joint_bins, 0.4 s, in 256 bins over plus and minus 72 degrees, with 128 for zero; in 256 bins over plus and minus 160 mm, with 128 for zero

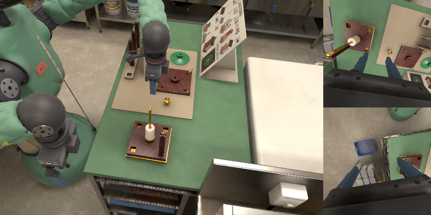R joints 22 121 -2 116 125 -96 21, 480 -563 276, 0 0 -100, 0 100 0, 110. L joints 118 6 -92 86 117 -93 76, 678 -226 225, 0 0 -100, 8 100 0, 51. Torso joints 475. Base. Camera 718 -836 896, -1 61 -80, 100 7 4

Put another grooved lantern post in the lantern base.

128 128 128 128 128 128 128 255 130 145 129 149 130 128 132 117 127 128 128 128
